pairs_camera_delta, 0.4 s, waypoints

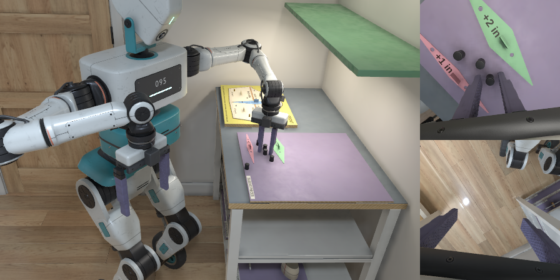R -169 150 978, -3 86 51, 62 -38 69, 128. L 219 39 1465, -3 86 51, 90 25 -37, 33. Base. Camera 795, 3 -86 -51

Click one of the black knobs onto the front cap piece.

R: position x=+0 y=+0 z=+0 | L: position x=+0 y=+0 z=+0 rotation rx=+0.0 ry=+0.0 rz=+0.0 grip=-33 | base forward=+0 left=+0 turn_left=+0.0
